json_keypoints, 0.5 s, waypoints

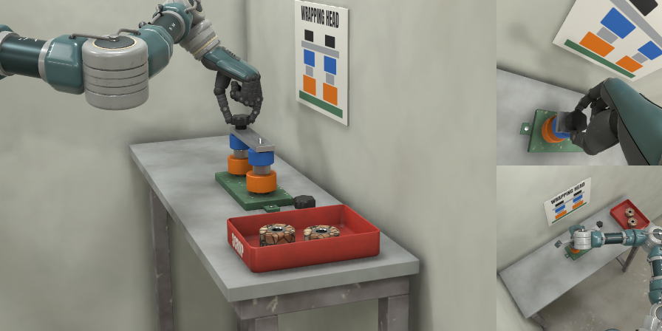R 563 -321 132, -1 0 -100, 74 -67 0, 15, tips 9 26 123, 17 68 125, 6 45 63, -10 42 56, -22 42 51. Base. Camera -350 -1557 455, 58 77 -26, 79 -61 -3
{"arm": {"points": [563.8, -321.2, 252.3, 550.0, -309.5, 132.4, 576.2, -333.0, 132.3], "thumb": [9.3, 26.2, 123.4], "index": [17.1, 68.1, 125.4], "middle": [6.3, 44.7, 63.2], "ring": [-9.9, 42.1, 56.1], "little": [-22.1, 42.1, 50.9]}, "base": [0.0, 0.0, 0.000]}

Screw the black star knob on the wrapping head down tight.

{"arm": {"points": [564.1, -321.9, 252.5, 558.0, -313.5, 132.5, 569.8, -330.5, 132.5], "thumb": [23.2, 65.2, 106.3], "index": [22.1, 28.1, 105.7], "middle": [6.3, 44.8, 63.1], "ring": [-9.9, 43.1, 55.2], "little": [-21.7, 41.7, 51.2]}, "base": [0.0, 0.0, -0.001]}
